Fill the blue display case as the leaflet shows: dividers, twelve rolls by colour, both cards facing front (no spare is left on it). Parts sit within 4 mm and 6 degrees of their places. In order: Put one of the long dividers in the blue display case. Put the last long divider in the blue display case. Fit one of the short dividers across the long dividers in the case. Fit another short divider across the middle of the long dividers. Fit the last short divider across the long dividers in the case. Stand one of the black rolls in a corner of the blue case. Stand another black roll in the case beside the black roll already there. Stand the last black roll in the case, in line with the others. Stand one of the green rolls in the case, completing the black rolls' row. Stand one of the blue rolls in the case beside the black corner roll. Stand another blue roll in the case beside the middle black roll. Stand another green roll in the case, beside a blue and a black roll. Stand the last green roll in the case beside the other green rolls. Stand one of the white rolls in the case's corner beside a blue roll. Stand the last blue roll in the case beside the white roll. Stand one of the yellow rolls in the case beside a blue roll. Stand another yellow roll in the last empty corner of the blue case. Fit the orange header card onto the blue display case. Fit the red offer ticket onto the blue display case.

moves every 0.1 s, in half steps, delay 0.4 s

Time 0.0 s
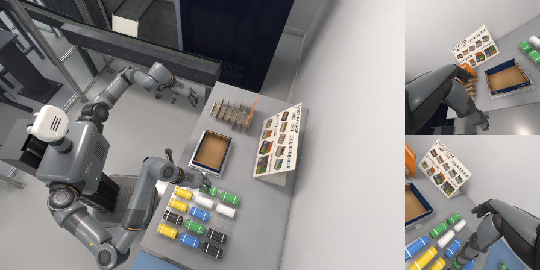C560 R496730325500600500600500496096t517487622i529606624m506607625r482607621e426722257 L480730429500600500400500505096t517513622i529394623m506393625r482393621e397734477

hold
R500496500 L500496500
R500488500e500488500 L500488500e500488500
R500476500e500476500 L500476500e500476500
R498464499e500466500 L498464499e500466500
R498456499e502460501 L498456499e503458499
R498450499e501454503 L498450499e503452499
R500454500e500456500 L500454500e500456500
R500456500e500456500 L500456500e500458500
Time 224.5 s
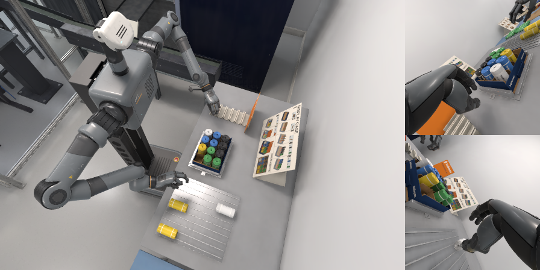C560 R477778337566573482572445543051t517513624i527580625m506580624r487540566e376690302 L520784454522590463453543577020t517471623i525435624m506435624r487460566e454695544

R481522468473476513500
R481522473475476514500
R482522475476474512500
R481522477478472512500
R483524482480470511500
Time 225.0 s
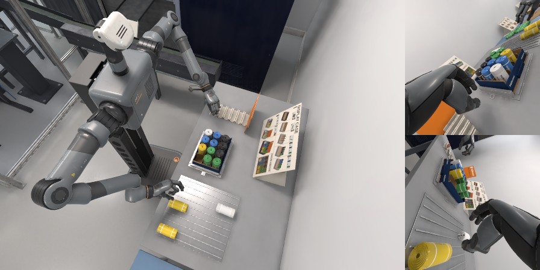C560 R471784326562574475565469570051t517513624i527580625m506580624r487540566e384679299 L520784454522590463453543577020t517471623i525435624m506435624r487460566e454695544

R484524487482472512500
R486524492485476509500
R488524497489480506500
R492522499494488504500
R496518498
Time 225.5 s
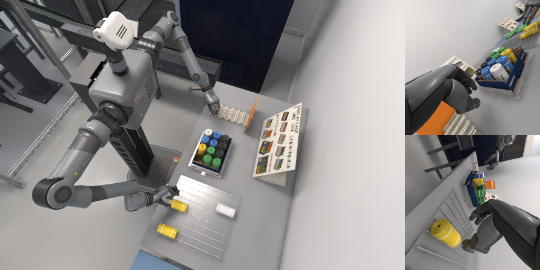C560 R466790320561575476545492589051t517513624i527580625m506580624r487540566e387675298 L520784454522590463453543577020t517471623i525435624m506435624r487460566e454695544

R500514500
R500510500
hold
hold
hold
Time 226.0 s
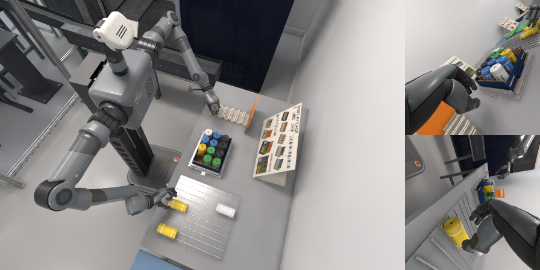C560 R464796320561576478534500594051t517513624i527580625m506580624r487540566e386679298 L520784454522590464453543577020t517471623i525435624m506435624r487460566e454695544

R501516503
R503532503
R501538503
R499538502
R500532500
R500526500t500502500i500498500m500498500
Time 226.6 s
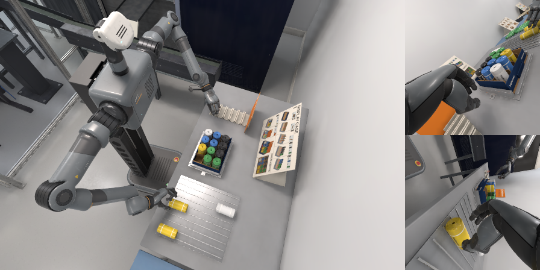C560 R464798320560577478534500594051t517513624i527580625m506580624r487540566e385683298 L520784454522590463453543577020t517471623i525435624m506435624r487460566e454695544

R499518502t500505500
R499510502t500502500i500498500
R498506499t500504500i499495500m500495500
R500504500t500504500
Rt499500500i500495500m500500501
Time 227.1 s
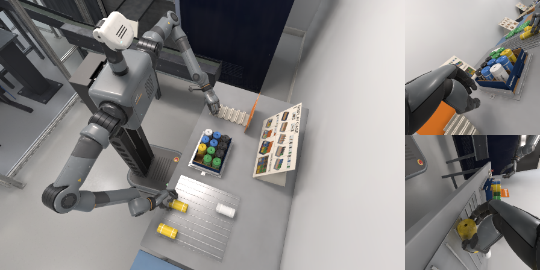C560 R464807320561576478534500594050t517513624i527580625m506580624r487540566e384693299 L520784454522590464453543577020t517471623i525435624m506435624r487460566e454695544

Rt501513498i500495499m500496499r500500499
Rt502525495i499490498m500489497r500500497
Rt504534491i499486497m500485495
Rt503531491i499485497r500500497
R500492500t504532491m500485495r500500497
R500482500i499484496m500484495
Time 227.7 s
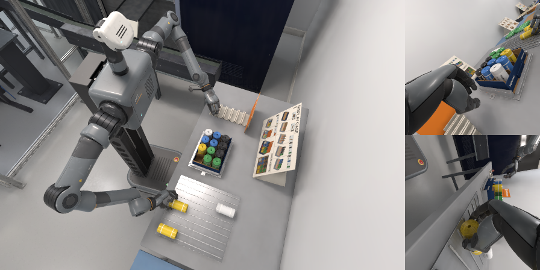C560 R464809320561576478534500594044t516516624i526575625m506577625r487540566e384695299 L520784454522590463453543577020t517471623i525435624m506435624r487460566e454695544

R502468501504504500500r500500497
R503456503510508497500
R503454508517516494500r500501497
R504456510522524494500
R507458514525526493500
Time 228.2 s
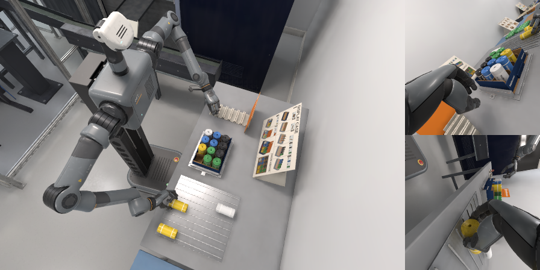C560 R464807320560577478534500594040t517519624i526575625m506576624r487541561e383693299 L520784454522590464453543577020t517471623i525435624m506435624r487460566e454695544

R508460518525526491500r500501498
R510462519525526491500e497482501
R509464521525524493500
R510466523525524491500
R511468526528524490500
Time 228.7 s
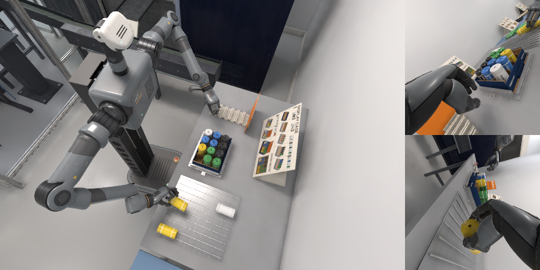C560 R466796323560578481549483585040t517519624i526575624m506576624r487542558e382685299 L520784454522590463453543577020t517471623i525435624m506435624r487460566e454695544

R512470529528522490500
R513470531526522489500
R512474533526522489500
R514476534528522490500
R514476536528522490500
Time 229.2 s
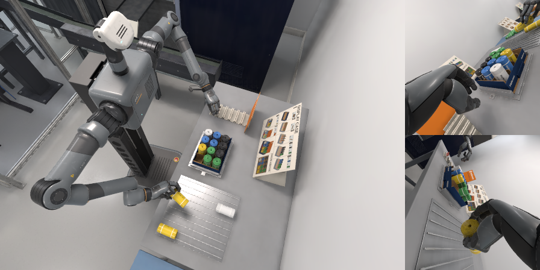C560 R468786329562577486565460564040t517519624i526575624m506576624r486542556e380682300 L520784454522591464453543577020t517471623i525435624m506435624r487460566e454695544

R515478536528520490500
R515480538530520491500
R516480539530520491500
R516482539529520492500
R516486539531520493500
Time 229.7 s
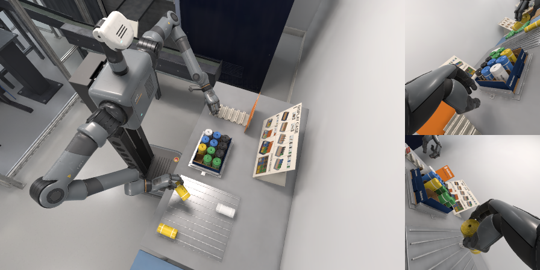C560 R472779338567574492571440536040t517519624i526575624m506576624r486542556e374688303 L520784454522590464453543577020t517471623i525435624m506435624r487460566e454695544

R518486540531520493500
R518486540530518495500
R516488539530518495500e478556543
R516492539531518498500e444574594
R516494539531516498500e420582653
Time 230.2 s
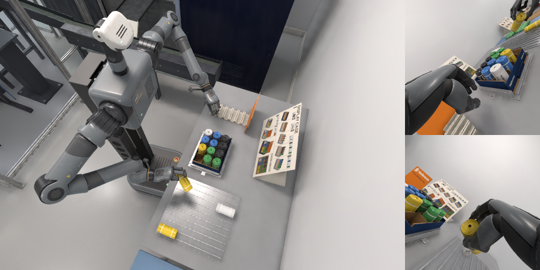C560 R477774349571570499570429502040t517519624i526575624m506576624r486542556e367701309 L520784454522590464453543577020t517471623i525435624m506435624r487460566e454695544

R515492536531516498500e437570665
R515492536531518498500e471550624
R520494536532518500500e497536576
R521496532533516503500
R520498530533516503500
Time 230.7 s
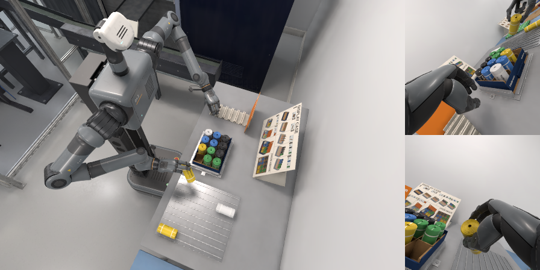C560 R482771360574567507565431469040t517519624i526575624m506576624r486542556e355720331 L520784454522591464453542577020t517471623i525435624m506435624r487460566e454695544

R517500533532516502500
R517500533531516504500
R518500531532516507500
R519500527531516508500
R519504523532518511500
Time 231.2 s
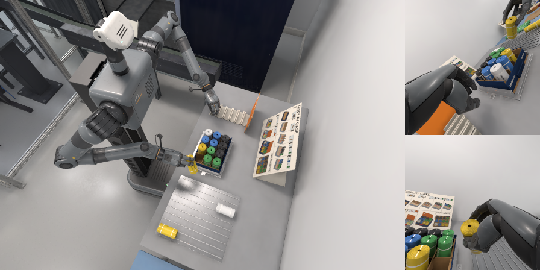C560 R487770369575564514558446439040t517519624i526575624m506576624r486542556e353731352 L520784454522591464453542577020t517471623i525435624m506435624r487460566e454695544

R518504520532518511500
R516506519530516512500e523524540
R516506519527516513500e524522542
R516506515523514512500e526520532
R515508510520512510500e528520511
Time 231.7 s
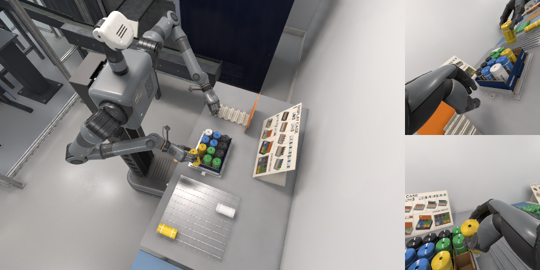C560 R492771377574564521549471418040t517519624i526575624m506576624r486542556e359738360 L520784454522590464453543577020t517471623i525435624m506435624r487460566e454695544

R509514504e520514498
R502516501504502502500
R498514499
R498508499
hold
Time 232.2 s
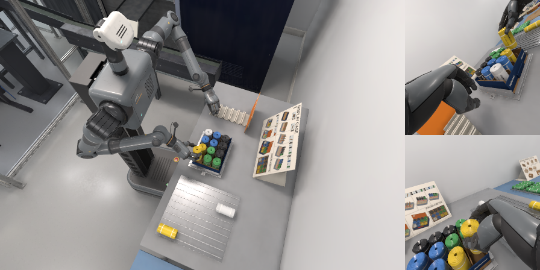C560 R497773382570566527538498407040t517519624i526575624m506576624r486542556e366744369 L520784454522590463453543577020t517471623i525435624m506435624r487460566e454695544

hold
hold
R504506502
R507510505501500498500
R504512506
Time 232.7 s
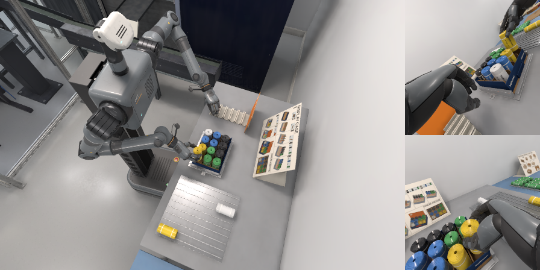C560 R497776383570566527537499407040t517519624i526575624m506576624r486542556e367745368 L520784454522590463453543577020t517471623i525435624m506435624r487460566e454695544

R501514503
R500520500
R499526497
R499536497
R500542500e508504490
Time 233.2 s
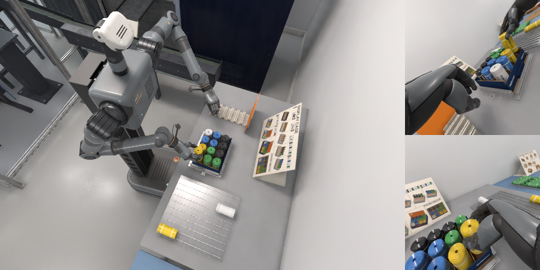C560 R498778383570566527537499407040t517519624i526575624m506576624r486542556e368745369 L520784454522590463453543577020t517471623i525435624m506435624r487460566e454695544

R500540500e509506489
R500534500t502525494i499489498m500488496e506504496
R500524500t501509499i500496500m500496499
R500514500t500499500i500501500m500501500
R498506499t500499500i500501500m500501500
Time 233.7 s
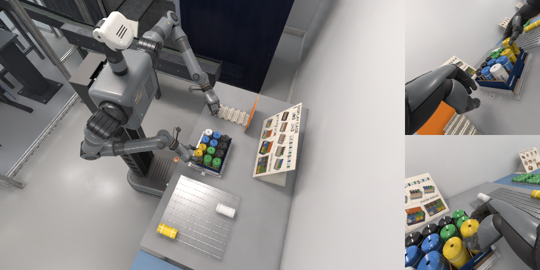C560 R498786383570566527537499407040t517519624i526575624m506576624r486542556e369746368 L520784454522590463453543577020t517471623i525435624m506435624r487460566e454695544

Rt500499500m500501500
hold
hold
R500502500t501497500i500504500m500503500 L504476500503506497500
Rt501496500i501506500m500504500r500499504 L511452500506512496500
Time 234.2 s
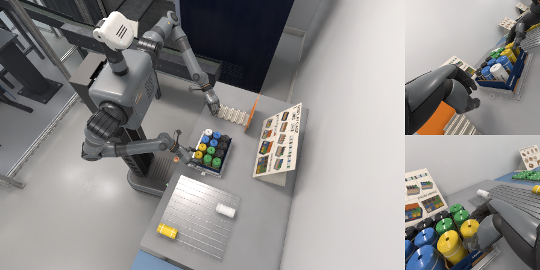C560 R498792383570566527537499407044t516516624i526577625m506577624r486542556e370747367 L520784454522590464453543577020t517471623i525435624m506435624r487460566e454695544

R500496500r500498506 L518446499511518494500e522448498
R501486498t500499500i500501500m500501500r500498508 L524448499517524490500e533444494
R500464494498496499500i500498500m500499500 L537448500521526487500e532448489
R502446490499492497500r500500504 L540456501522520488500e528456490
R501454487499488497500 L539464501522510489500e526460489
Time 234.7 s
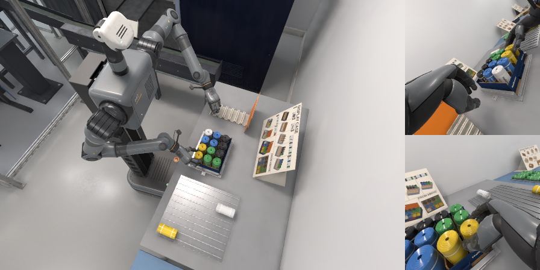C560 R498793383570566527537499407050t517514624i527580625m506580624r487542557e370747367 L521779454522591465457542580020t517471623i525435624m506435624r487460566e455692545

R502470484498486495500t500501500r500500502 L532470500516502492500e513478495
R503480482498484495500 L529476499514498493500e503504499
R502480479498480495500 L532478500511492494500e497524501
R504484469497474492500 L549472501507480492500e488548508
R506490459496470490500 L561468503500468494500
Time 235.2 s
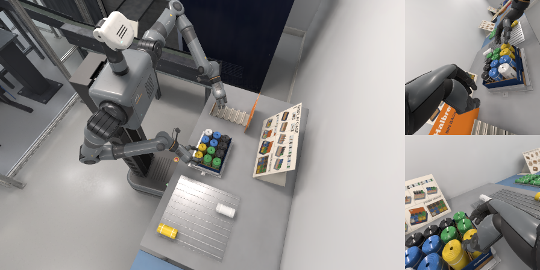C560 R498783381570565530542498409051t517512624i527580625m506581624r487540566e369746361 L530767455526594478477528593020t517471623i525435624m506435624r487460566e463678542

R508496454496468490500e529448371 L567468506495464496500
R508504449495468491500e542430366 L571470505494464498500
R507512447495468491500e542428386 L572476503493466501500
R507520447497468492500e538434412 L572480503491466505500
R505524446497468492500e532446437 L569484505491466507500
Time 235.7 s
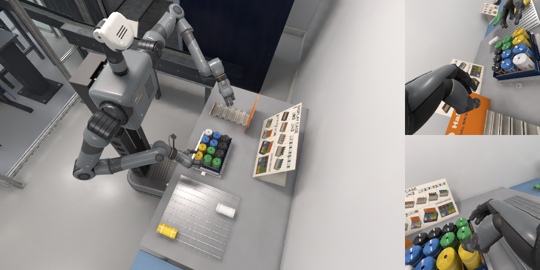C560 R499779375566562543560492420051t517513624i527580625m506580624r487540567e370741340 L542760456533594490465522591020t517471623i525435624m506435624r487460566e462687543

R502526447495468491500e525462460 L568488504493466508500
R501526451496468490500e517480479 L566492503492468510500
R497526454495470491500e509498493 L562496502492468514500
R495528459496476494500 L558502502493470517500
R495522470498484495500 L554506500495472517500
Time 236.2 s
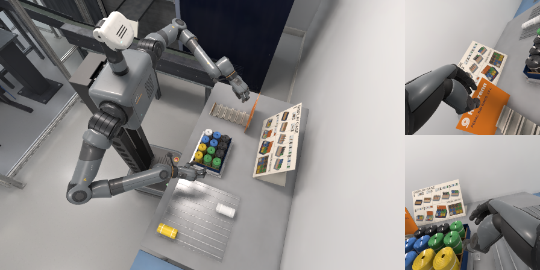C560 R501782361555559559580483442051t517513624i527580625m506580624r487540567e381724312 L562753457532595495437526573020t517471623i525435624m506435624r487460566e466704538

R495512485499492497500 L548512500496472520500
L539516499498474521500
L531522498500480517500
L521524496499486513500
L510522497
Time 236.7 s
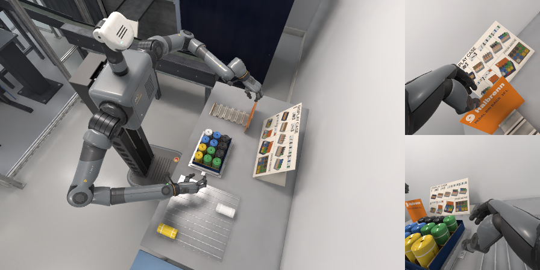C560 R500789350543557570590475464051t517513624i527580625m506580624r487540567e383724311 L578753458520598497415519550020t517471623i525435624m506435624r487460566e478713528

L502518501
L499512502
L499506502
L500504500
hold
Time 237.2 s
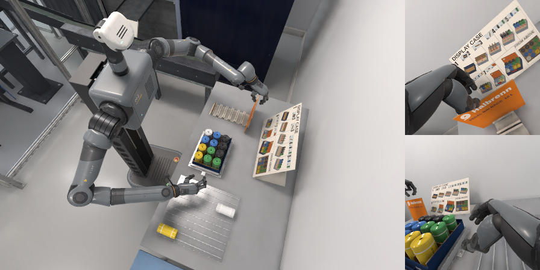C560 R500790349543557570590475465051t517513624i527580625m506580624r487540567e383724311 L585759457506600497407506535020t517471623i525435624m506435624r487460566e486717520

hold
hold
L499518502
L501536503
L501540503
